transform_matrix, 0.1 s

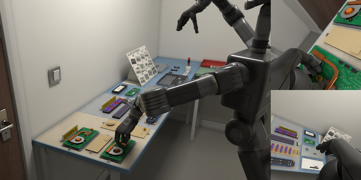R 371 7 551, 0 0 -100, 100 0 0, 96, tips 15 -12 123, 21 106 124, 4 106 125, -13 107 122, -28 104 102. L 374 465 40, 1 0 -100, -2 -100 0, 18, tips 15 -30 125, 24 -63 125, 7 -63 125, -10 -40 66, -21 -39 59. Base. Camera -378 1147 725, 65 -66 -37, -70 -71 3
right matrix: -0.002 1.000 -0.002 0.371 1.000 0.002 -0.001 0.007 -0.001 -0.002 -1.000 0.551; gripper: 0.096; thumb: 0.015 -0.012 0.123; index: 0.021 0.106 0.124; middle: 0.004 0.106 0.125; ring: -0.013 0.107 0.122; little: -0.028 0.104 0.102
left matrix: 1.000 -0.024 0.005 0.374 -0.024 -1.000 -0.003 0.465 0.005 0.003 -1.000 0.040; gripper: 0.018; thumb: 0.015 -0.030 0.125; index: 0.024 -0.063 0.125; middle: 0.007 -0.063 0.125; ring: -0.010 -0.040 0.066; little: -0.021 -0.039 0.059
base: 0.000 0.000 0.000

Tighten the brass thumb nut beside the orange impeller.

right matrix: -0.002 1.000 -0.002 0.371 1.000 0.002 -0.002 0.007 -0.002 -0.002 -1.000 0.551
left matrix: 0.858 0.513 -0.003 0.374 0.513 -0.858 -0.006 0.464 -0.005 0.003 -1.000 0.038; index: 0.023 -0.063 0.125; middle: 0.007 -0.062 0.125; little: -0.021 -0.039 0.058
